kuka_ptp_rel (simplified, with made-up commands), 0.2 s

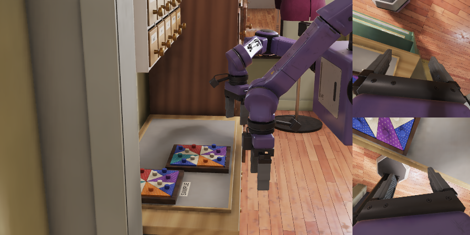R joints 99 61 85 130 -51 -109 -101, 383 -185 124, 1 0 -100, 43 -90 1, 80. L joints 168 17 -6 129 -13 -46 21, 389 310 125, 0 0 -100, 0 100 0, 94. Torso joints 710. Base. Camera 612 1492 666, -1 -95 -31, -100 2 -2

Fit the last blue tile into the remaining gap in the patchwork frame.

R: PTP_REL {A1 0.36, A2 0.84, A3 0.03, A4 1.13, A5 0.38, A6 -0.23, A7 0.42}
L: PTP_REL {A1 0.18, A2 0.01, A3 -0.07, A4 0.14, A5 -0.02, A6 0.02, A7 -0.02}
